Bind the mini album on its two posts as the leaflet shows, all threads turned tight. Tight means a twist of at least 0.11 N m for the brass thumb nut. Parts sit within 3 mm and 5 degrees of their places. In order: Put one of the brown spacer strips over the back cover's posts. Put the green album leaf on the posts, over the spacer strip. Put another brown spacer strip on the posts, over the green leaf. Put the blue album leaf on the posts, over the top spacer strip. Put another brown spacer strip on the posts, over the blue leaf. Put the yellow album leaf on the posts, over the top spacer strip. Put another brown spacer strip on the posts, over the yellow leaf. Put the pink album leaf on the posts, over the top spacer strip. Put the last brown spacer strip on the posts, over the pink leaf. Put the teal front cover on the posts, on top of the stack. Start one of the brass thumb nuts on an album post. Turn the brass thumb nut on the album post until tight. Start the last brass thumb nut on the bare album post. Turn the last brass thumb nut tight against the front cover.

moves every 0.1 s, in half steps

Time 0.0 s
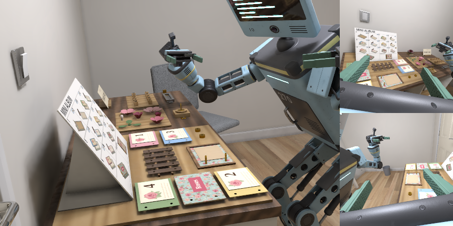C517 R515554603537508407408491462110e541607678 L588543483406508534534502594110e642615461

hold
R500494500 L500496500
R502482501e501478508 L502484501e508484499
R503468500e505460512 L503468500e514470502
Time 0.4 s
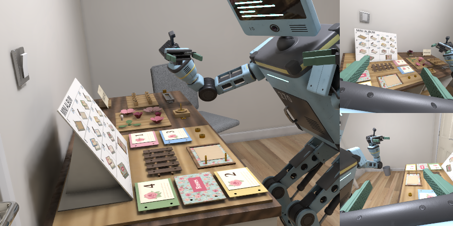C517 R516551603537508407408491462110e541605679 L588540483406508534534502594110e642614461

R502454501e504446511 L503456500499500502500e513456500
R500448500e501444508 L502448501e512448495
R500450500499500502500e501448506 L500452500e511452496
R500456500e503452503 L500456500e508456499
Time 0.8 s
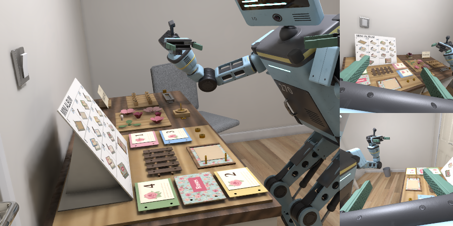C517 R516540603537508407408490462110e542593680 L588529483406508534534502594110e645603460

R500458500e505454504 L500456500e507458501
R500458500e505452504 L500456500e506456499
R500460500e505452504 L500460500e504460501
R500460500e505452504 L498460499e506460502
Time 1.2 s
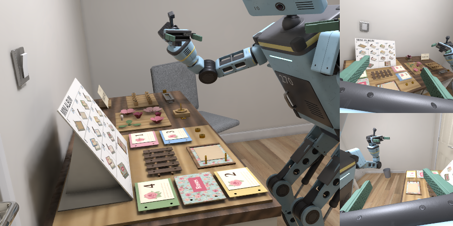C517 R516531603537508407408490462110e542583681 L588520483406507534534502594110e647594460

R499462502e507452504 L498462499e507460504
R497474500501500498500e509460505 L498472499e505470509
Re507476504 L497488500501500498500e505486507
R498502499 L497498500
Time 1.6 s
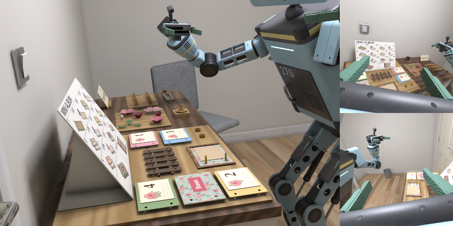C517 R515526603537508408408491462110e544574682 L588515483406508534534502594110e648587461

hold
R500496500
hold
hold
B500501500
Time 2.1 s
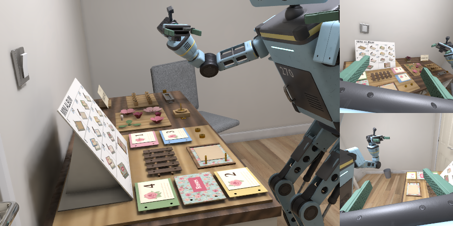C517 R515526603537508408408491462110e544575682 L588515483406508534534502594110e648587461

B501504499
B502508498
B504511497
B505515496
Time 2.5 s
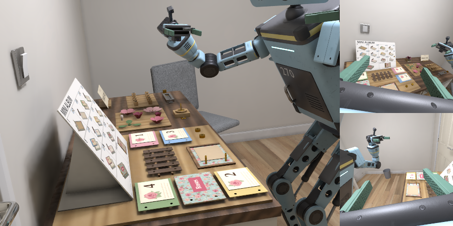C517 R515526600537508407408491463110e544575680 L587515481406508534535502594110e647587458

B506519495
B507522495
B508525494
B508528493
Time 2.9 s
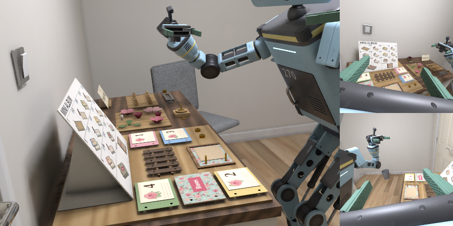C517 R514526593535508407407491464110e545575671 L584515472407508536536502593110e644587448

B509530492
B510532492
B511534492
B511536491
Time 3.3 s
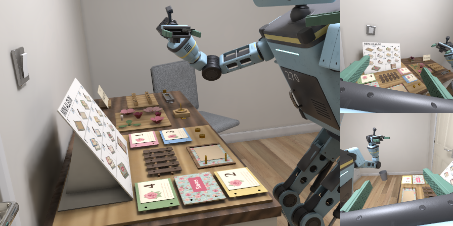C517 R513526581533508406406491466110e545575659 L579515459408508538538502592110e639587434

B511537491
B512538491
B512538491
B512538490
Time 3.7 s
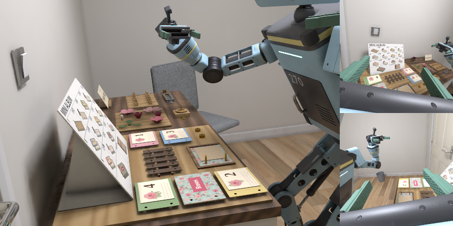C517 R510526568530508405405491469110e545575645 L574515443409508541541502591110e632587417

B512537490
B512537491
B511536491
B510535492
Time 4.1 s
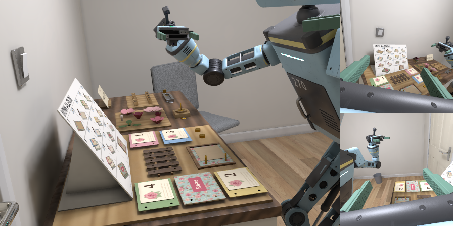C517 R508526555527508404404491472110e545575631 L567515429410508543544502590110e625587401

B510533492
B510530492
B509528493
B508526494
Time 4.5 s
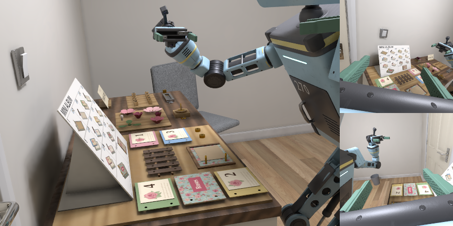C517 R505526544525508404404491474110e544575619 L562515416411508545546502589110e619587387

B507523495
B505519495
B504515496
B504511497
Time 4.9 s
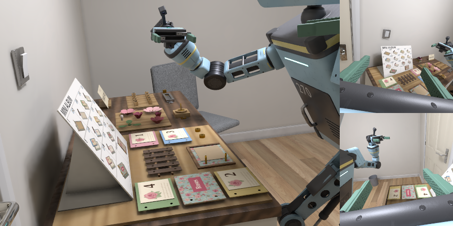C517 R504526537524508403403491475110e544575611 L559515408412508547547502588110e615587378

B503508498
B501505499
hold
hold
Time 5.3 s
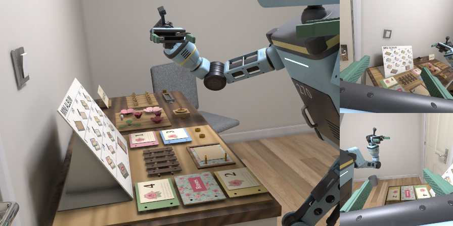C517 R503526535523508403403491476110e543575609 L558515406412508547547502588110e614587376

hold
hold
hold
hold
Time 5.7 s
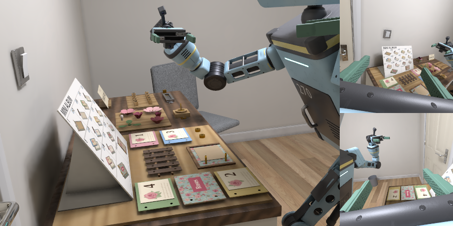C517 R503526535523508403403491476110e543575609 L558515406412508547547502588110e614587376

hold
hold
L484520523497506497500
L466542544492512494500
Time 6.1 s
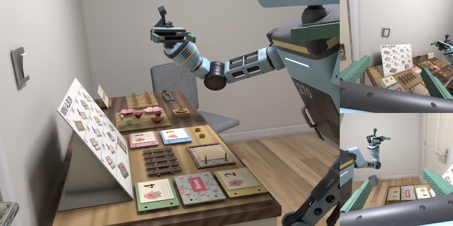C517 R504526535523508403403491476110e543575609 L555518410414510550550503586110e614588376

L453556560491514492500
L449562567488516493500
L448566571488518493500
L448566569489518491500
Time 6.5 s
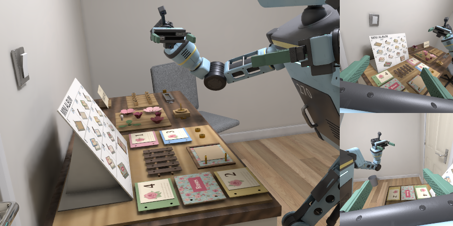C517 R503526535523508403403491476110e543575609 L544531424421519559561506579110e614592379

L448568569488518490500
L448568569486518491500
L448568569486516491500
L448566569488516493500
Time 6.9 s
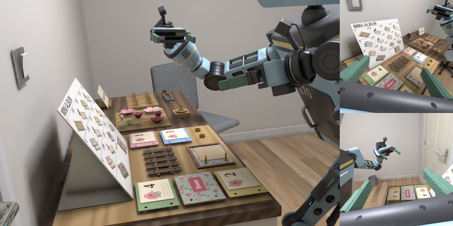C517 R503526535523508403403491476110e543575609 L533546439431531566571509570110e612590378

L448564569488518493500
L446566567488518490500e450484500
L446568567488516490500e437494513
L448566569488518493500e428506524
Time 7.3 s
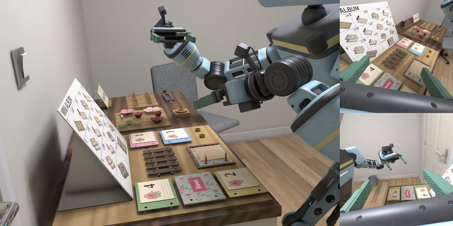C517 R503526535523508403403491476110e543574609 L521561454443541571580509559110e602587378

L448566569488518493500e424516535
L446566567488516490500e423520545
L446564567488516490500
L449564567486518491500
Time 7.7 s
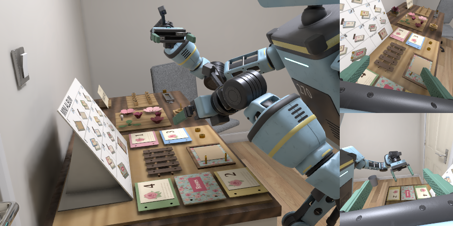C517 R503526535523508403403491476110e543574609 L510575469456551574588508547110e585591388

L451566566486518491500
L448566566488516493500
L448566566488516493500
L451564566486518491500
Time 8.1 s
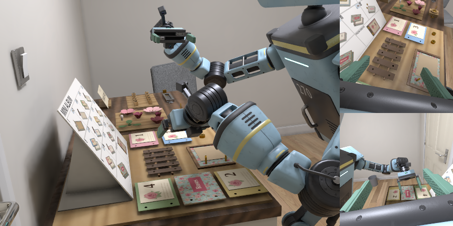C517 R503526535523508403403491476110e543575609 L499590484470560574594506534110e571593401

L450564563488518490500
L449564564489516491500
L453560560488514493500
L458554554490514494500
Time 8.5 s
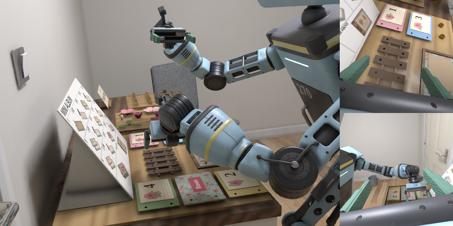C517 R503526535523508403403491476110e543575609 L488603498483568572598502521110e559592417

L467542543491512495500
L477532530493508496500
L486516517
hold
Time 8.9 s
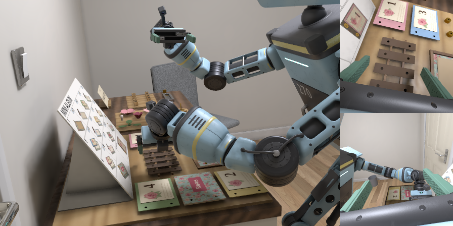C517 R503526535523508403403491476110e543575609 L484609503489571570599500516110e553589426

hold
hold
L502516501501498498500
L502532504
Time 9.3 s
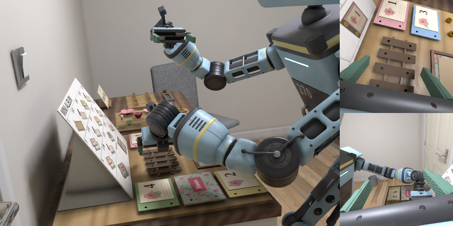C517 R504526535523508403403491476110e543575609 L484611504488571570599500517110e554590426

L502534504
L500524503
L502516501
L500510500
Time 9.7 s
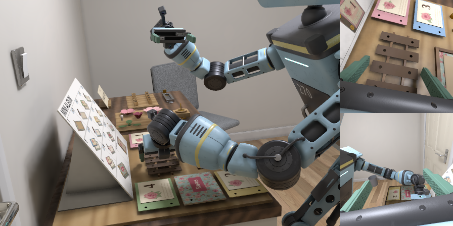C517 R503526535523508403403491476110e543575609 L484616504488570570599500517110e555592427

hold
hold
L500500500500500500492
hold
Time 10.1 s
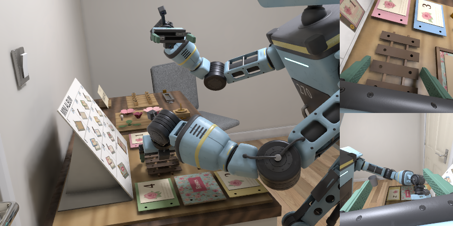C517 R503526535523508403403491476110e543575609 L484616504488571570599500517102e555592427

L500500500500500500492
L500500500500500500492
hold
L500500500500500500492
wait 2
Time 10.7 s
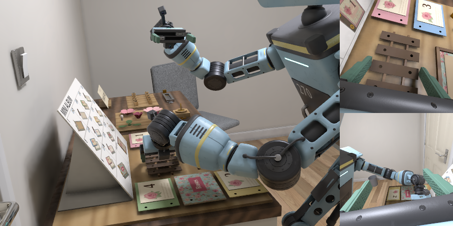C517 R503526535523508403403491476110e543575609 L484616504488571570599500517101e555592427

L500488500
L503474500
L517458498
L538454498
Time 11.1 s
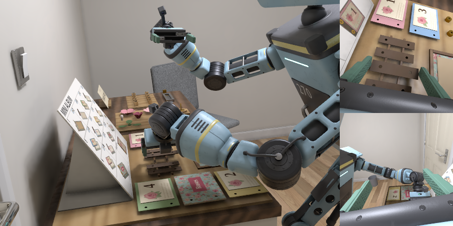C517 R503526535523508403403491476110e543575609 L487610504488571570599500517101e555591426

L568470497e528520466
L595492496
L606500495
L606502495
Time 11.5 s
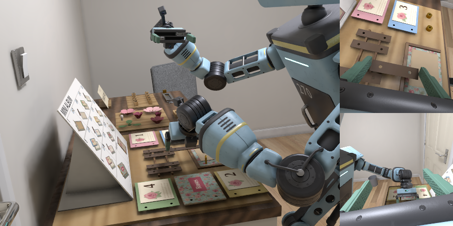C517 R503526535523508403403491476110e543575609 L507607503488571570599500517101e563596416

L595502496
L579502498
L558502499
L540502499
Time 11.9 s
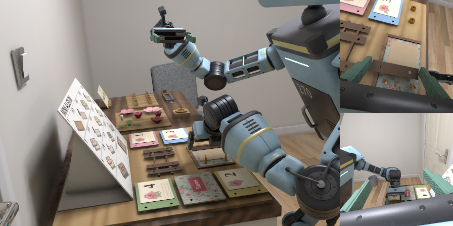C517 R504526535523508403403491476110e543575609 L523608502488571570599500517101e571600409

L520500498
L506500499
hold
hold
L507506488
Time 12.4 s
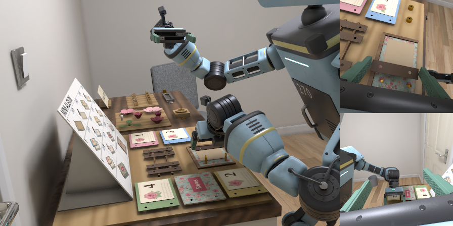C517 R503526535523508403403491476110e543575609 L524608502489571570599499517101e573601408

L515510473
L514510470502502501500
L512508476
L507508488
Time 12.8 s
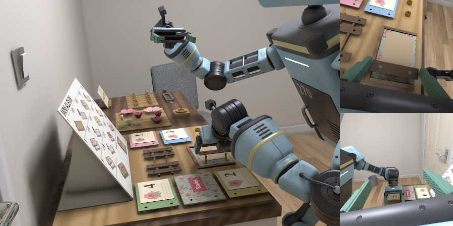C517 R504526535523508403403491476110e543575609 L527610497489570570599500516101e577601403

L503508497
L500510500
L500512500
L500512500
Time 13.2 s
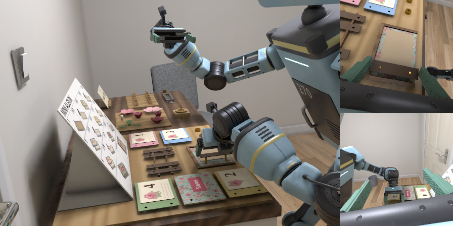C517 R504526535523508403403491476110e543574609 L527611496488570570599501516101e579601402

L500514500
L499508502
L500506500
hold
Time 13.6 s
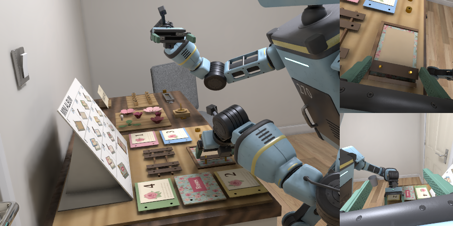C517 R504526535523508403403491476110e543574609 L527613496488570570599501516101e579602402

hold
L500502500
L500498500500498497500
L498502499
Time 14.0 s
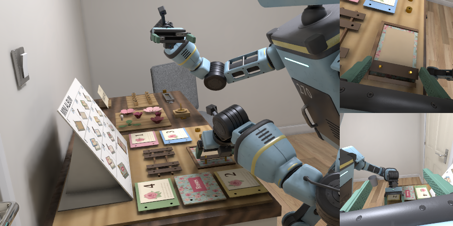C517 R503526535523508403403491476110e543575609 L527613496489570570599500516101e579602403

L498504499
L500504500
hold
hold
hold
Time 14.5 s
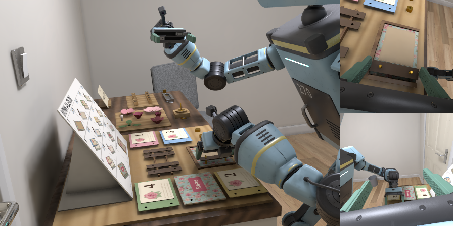C517 R503526535523508403403491476110e543574609 L527614496489570570599500516101e580602403

L500506500
L500512500
L501514498
L501512498500500500510
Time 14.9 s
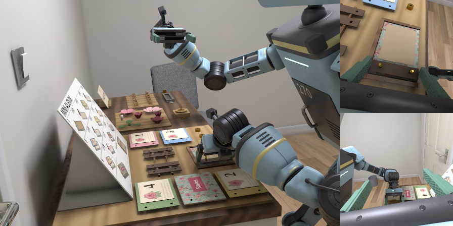C517 R503526535523508403403491476110e543574609 L527616496489570570599500516101e581603402

L500508500
hold
hold
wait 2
L500486500
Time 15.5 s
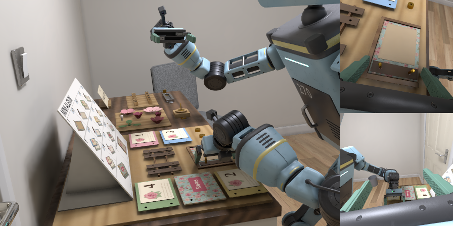C517 R503526535523508403403491476110e543574609 L527617496489570570599500516110e581603402

L497472497
L487462487
L475458471503500500500
L454472446504500501500
